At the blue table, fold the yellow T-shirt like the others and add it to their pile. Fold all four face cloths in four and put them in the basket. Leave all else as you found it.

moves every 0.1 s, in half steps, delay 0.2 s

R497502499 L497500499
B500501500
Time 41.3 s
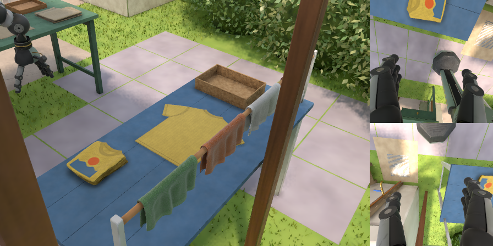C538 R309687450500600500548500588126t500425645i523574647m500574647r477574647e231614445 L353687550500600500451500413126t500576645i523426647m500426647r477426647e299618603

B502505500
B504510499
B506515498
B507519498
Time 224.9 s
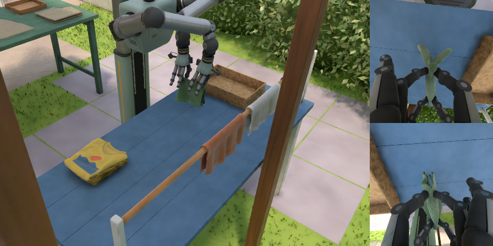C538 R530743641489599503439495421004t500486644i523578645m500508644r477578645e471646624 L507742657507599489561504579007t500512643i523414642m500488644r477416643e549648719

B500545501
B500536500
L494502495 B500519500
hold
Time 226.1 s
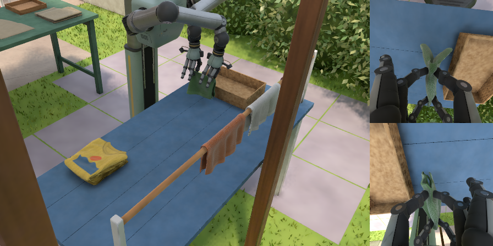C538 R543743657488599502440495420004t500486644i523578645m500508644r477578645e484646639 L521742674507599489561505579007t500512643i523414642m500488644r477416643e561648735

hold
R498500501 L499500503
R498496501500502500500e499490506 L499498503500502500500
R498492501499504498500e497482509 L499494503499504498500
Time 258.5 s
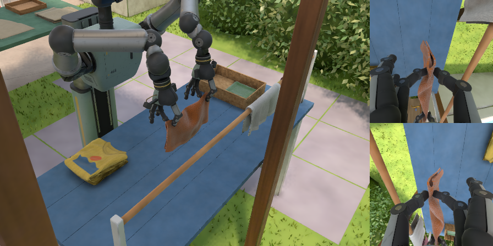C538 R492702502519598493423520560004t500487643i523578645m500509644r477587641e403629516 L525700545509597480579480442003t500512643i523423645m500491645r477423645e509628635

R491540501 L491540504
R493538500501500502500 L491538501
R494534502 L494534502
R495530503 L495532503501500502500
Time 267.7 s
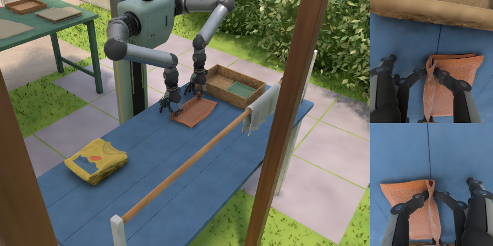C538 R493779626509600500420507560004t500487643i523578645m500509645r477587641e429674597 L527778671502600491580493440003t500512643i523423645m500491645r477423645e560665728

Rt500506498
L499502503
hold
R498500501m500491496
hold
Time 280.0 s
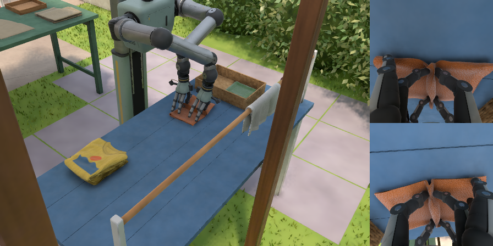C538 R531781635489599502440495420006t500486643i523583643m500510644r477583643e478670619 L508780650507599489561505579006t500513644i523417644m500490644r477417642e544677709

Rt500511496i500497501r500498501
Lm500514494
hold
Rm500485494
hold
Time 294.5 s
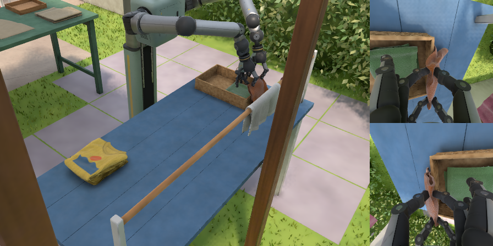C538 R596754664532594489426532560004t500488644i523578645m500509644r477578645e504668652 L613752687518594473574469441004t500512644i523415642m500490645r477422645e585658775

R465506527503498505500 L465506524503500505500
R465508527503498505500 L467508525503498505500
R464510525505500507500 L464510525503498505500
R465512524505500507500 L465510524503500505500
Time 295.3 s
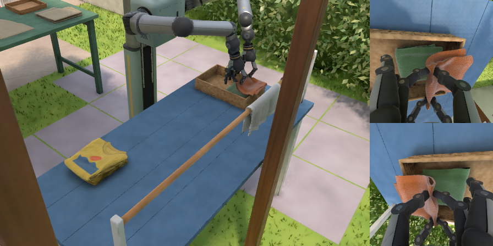C538 R582757675525597495424523561004t500488644i523578645m500509645r477578645e501667648 L599756697512597477577476440004t500511644i523415642m500490645r477422645e587657782

R472526519503498505500 L472526519503500505500
R478528518503500505500 L477528516503500505500
R480528514502500503500 L480528514503498505500e502508496
R485528510502500503500 L485526510502498503500
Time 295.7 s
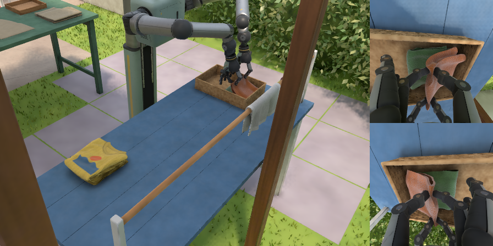C538 R576763679521598497423519560004t500488644i523578645m500510645r477578645e500670647 L593762701509598480578481440004t500511644i523414642m500490645r477422645e588660783

R488526508502500503500 L488526508502500503500
R490526507502500503500m500485493 L491526508502500503500
R493522505t500510496 L495522506
R495520503501500502500 L495518503501500502500
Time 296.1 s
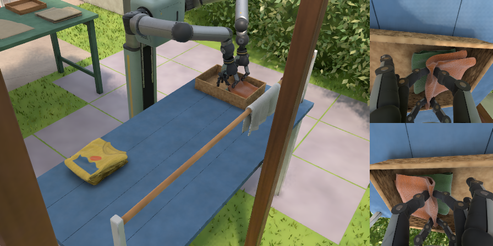C538 R574769681519598499422516561004t500488643i523578645m500510645r477578645e501673646 L591768703506598482579484441004t500511644i523414642m500490645r477422645e589662782

R497518502 L494518502
R497514502501500502500 L496514501501498502500
R496510501 L498510501501498502500
R497508499 L498508501
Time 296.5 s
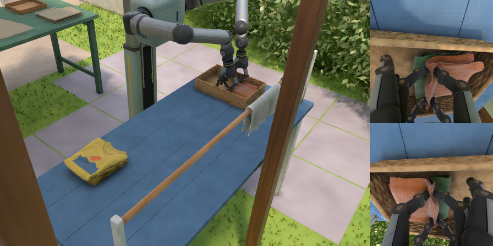C538 R573772682518598500422514561004t500488644i523578645m500510645r477578645e502676647 L590771704505598483579485441004t500511644i523414642m500490645r477422645e589664781

hold
hold
R498502501
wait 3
R495500503 L495502503
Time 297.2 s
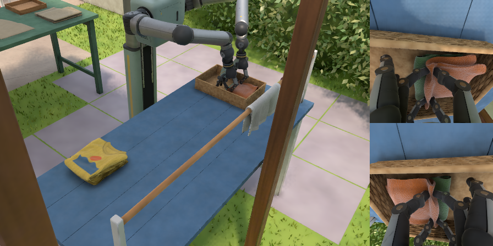C538 R573773682518598500422514561004t500488644i523578645m500510645r477578645e502676647 L590772704505598483579486441004t500511644i523414642m500490645r477422645e589665781

R492500506 L492502506
R490500507 L492502506
R491500504 L492502506
R491502504 L492502506
R493502505m500485493 L492500506i500496497
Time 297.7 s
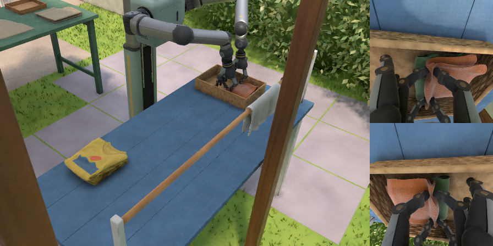C538 R572773683518598500422514561004t500488644i523578645m500510645r477578645e501676646 L589772705505598483579486441004t500511644i523414642m500490645r477422645e589665782

R493500505t500507498i500507497m500489496r500506497 L493500505t500493497i500493495m500511495r500494497
R493500505t500501500i500517491m500498499r500516491 L493500505t500500499i500492494m500503499r500483491
R492500503t500494501i500519489m500506501r500516491 L493502505t500506501i500487490m500495501r500480488
R492500503t500496501i500516490m500505501r500517489 L493502505i500488491r500484489
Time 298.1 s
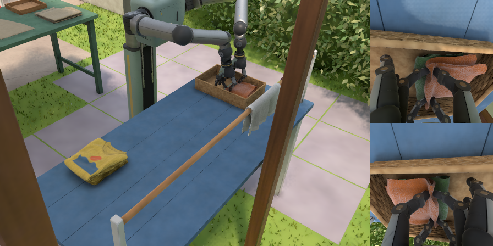C538 R571773684518598500422514561004t500488644i523581644m500510645r477581644e501676646 L588772706505598483579486441004t500511644i523413641m500489645r477420644e589665782

R493500505t500492501i500511492m500508501r500512491 L493500505t500508501m500492501r500489491
R493500505501500502500t500496501i500507494m500503501 L493500505t500506502m500495501
R493500505502498503500t500494500m500505500 L493500505502500503500t500508501m500495500
R493500505505498507500t500498500m500501500r500502498 L492500503505500507500i500496497m500499500
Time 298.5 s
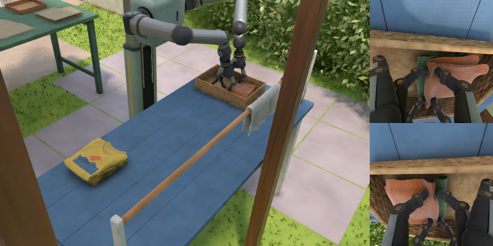C538 R570773684518598500422514561016t500483645i523600632m500516646r477600631e501676646 L587771706505598483579486441017t500518644i523404635m500483647r477400631e589664783

R493500505506500508500t500496500m500504500 L492500503506500508500t500509500i500496496m500496500
R493500505505500507500t500499500m500501500 L493500505506502508500t500506500m500499500
R493500505505500507500t500496500m500505500r500503497 L493500505506502505500t500508500i500497497m500496500
R493500505506500508500t500499500m500501500 L493500505506500505500t500505500m500498500
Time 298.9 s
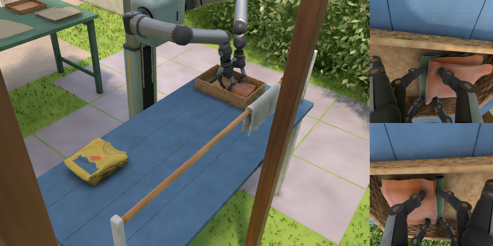C538 R568772685513599503421508561023t500479645i523603629m500519647r477601631e501676646 L585771707500599486580492440027t500525645i523400632m500480647r477398629e589665782

R493500505507500507500t500495500m500504500 L493500505506500508500t500507500m500494500
R493500505506500505500t500498500m500501500 L493500505506500508500t500504500i500499499m500497500
R495496503t500495500m500504500 L497496502t500506500m500494500
R497492502t500499500m500501500 L498492501m500497500
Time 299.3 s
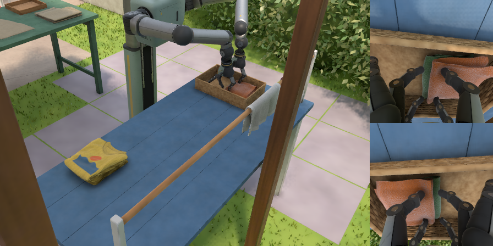C538 R567772686508599508421501561029t500476645i523603629m500522647r477601631e501677646 L584771708495599491580499440037t500531645i523398630m500476647r477398629e589665781

R498482501t500496500m500504500 L498484501499500498500t500505500m500495500
R497472499497500499500t500494500m500506500 L497476499e495480503
R497462499496500498500e497470502 L497466499498500497500t500499500
R496454498496500498500e494464502 L500458500498500494500t500497500
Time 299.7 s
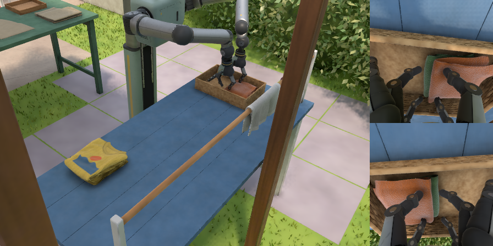C538 R567769686507599508421501561035t500473645i523603629m500525647r477601631e501675646 L584768709494599491580499440047t500535645i523398629m500471647r477398629e588662781

R497448495496500498500e492458503 L500452500498500494500t500496500
R498442494495500496500e489446505 L502446499
R498440489495500496500e485446503 L502444499498500497500
R495444489498500497500e483456500 L503446498498500494500
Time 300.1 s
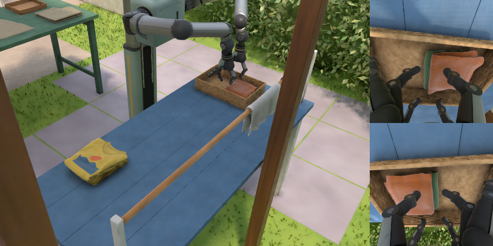C538 R567759685509599505421504561044t500468645i523603629m500530647r477601631e499665647 L584759708498599490580496440047t500534645i523398629m500469647r477398629e587656784

R496444483498500497500e481456501 L506446498498500494500
R496446481495500496500e480446506 L508448497497500495500
R497446478495500496500e479452505 L511448498497500495500
R496448476495500496500e478462500 L512448497499500496500
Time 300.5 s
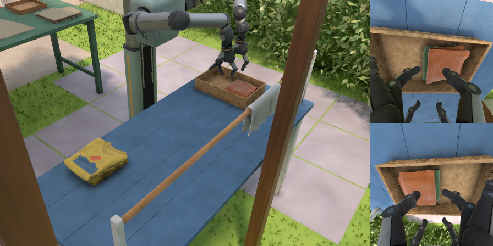C538 R567746682512599502421508560045t500468645i523603629m500530647r477601631e495654647 L586746708501599488580492440046t500533645i523398629m500469647r477398629e585649787

R494456470496500498500 L513454494499500496500
R496460469496500498500 L514458493499500496500
R496470473 L515466494498498497500
R495478479498502497500 L512476497498498497500
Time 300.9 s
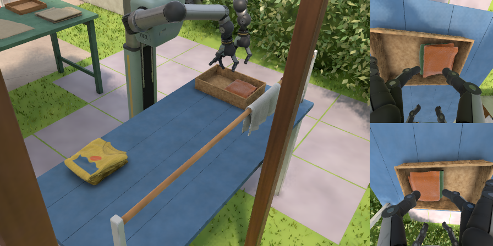C538 R566735676514599499421512560045t500468645i523603629m500530647r477601631e490647647 L589736707505599487579488440046t500533645i523398629m500469647r477398629e582644788

R497486485e490488500 L509484499
R497492492e495486506 L503490498
Re499490506
hold
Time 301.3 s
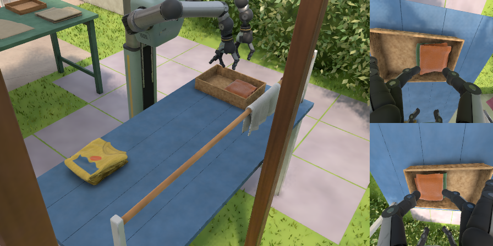C538 R566730672515599498422514561045t500468645i523603629m500530647r477601631e487644646 L592730706506599486580486441046t500533645i523398629m500469647r477398629e581643788

hold
R497502499
B500499500
B504494500
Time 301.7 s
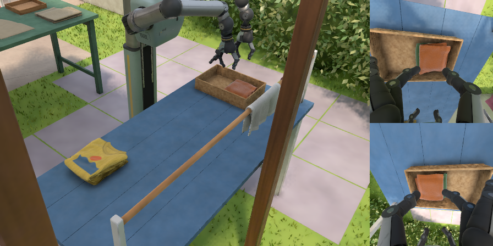C538 R566730672515599498422514561045t500468645i523603629m500530647r477601631e487644646 L592730706506599486580486441046t500533645i523398629m500469647r477398629e581642788

B510485500
B517473500
B523464500
R497502495 B529455500
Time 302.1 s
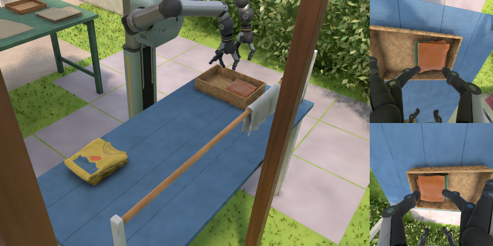C538 R565730665515599497422514561045t500468645i523603629m500530647r477601631e487644639 L591730699506599485580486441046t500533645i523398629m500469647r477398629e581642781

B532451500
B534448500
L498500501 B534449500
B532450500
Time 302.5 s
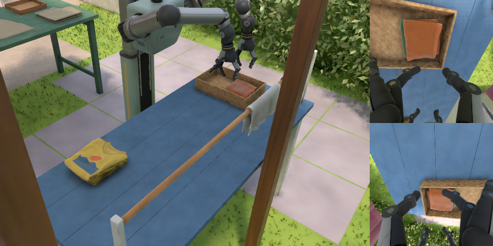C538 R564730639515599498422514561045t500468645i523603629m500530647r477601631e485644614 L590730673506599486580486441046t500533645i523398629m500469647r477398629e579642756

B530453499
B526460499
B521469500
B514479500
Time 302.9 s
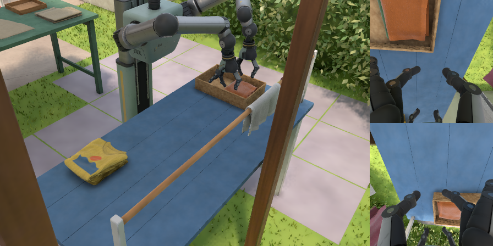C538 R562730615516599498422514561045t500468645i523603629m500530647r477601631e483644590 L588730649506599486579486441046t500533645i523398629m500469647r477398629e578642731

B506490500
hold
hold
hold
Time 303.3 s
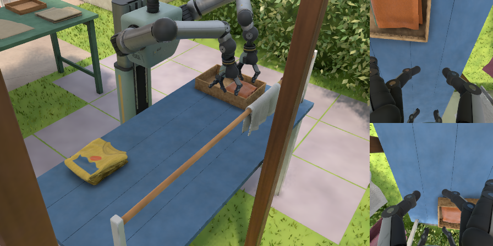C538 R561730608516599498422514561045t500468645i523603629m500530647r477601631e483644583 L587730642506599486579486441046t500533645i523398629m500469647r477398629e577642725

hold
hold
hold
hold
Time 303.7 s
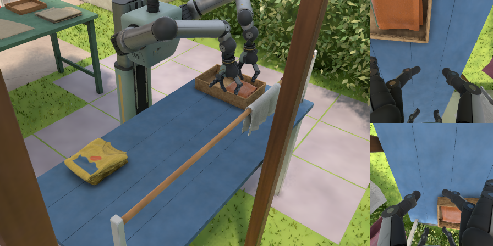C538 R562730608515599498422514561045t500468645i523603629m500530647r477601631e483644584 L588730642506599486579486441046t500533645i523398629m500469647r477398629e577642725

hold
hold
R497498499 L497498499
R497494495 L498494497
R494488492499500498500 L495488493499500498500
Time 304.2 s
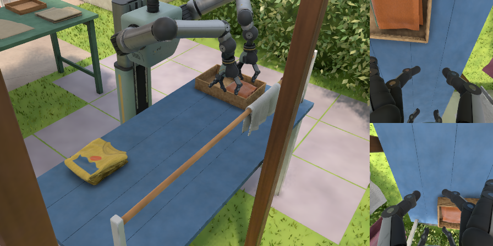C538 R562730608515599498422514561045t500468645i523603629m500530647r477601631e483644583 L588730642506599486580486441046t500533645i523398629m500469647r477398629e577642725

R494482487 L496482491
R493474483498500497500 L495474486497500499500
R491468477 L495468482496500498500
R491462472498500497500e475468505 L494462477496500498500
